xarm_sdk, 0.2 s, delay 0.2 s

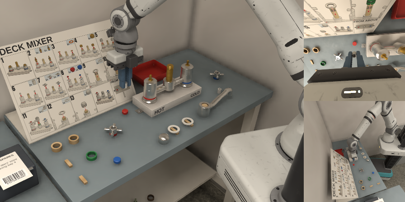R 492 383 128, -1 0 -100, 40 -92 -1, 13. Camera -453 610 725, 78 -27 -57, -29 -95 4
arm.set_servo_cartesian([492.2, 383.3, 128.3, -179.6, 0.3, 23.3])
arm.set_gripper_position(100)

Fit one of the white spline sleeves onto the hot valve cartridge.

arm.set_servo_cartesian([511.3, 304.0, 167.9, -179.8, 0.4, 23.3])
arm.set_gripper_position(70)
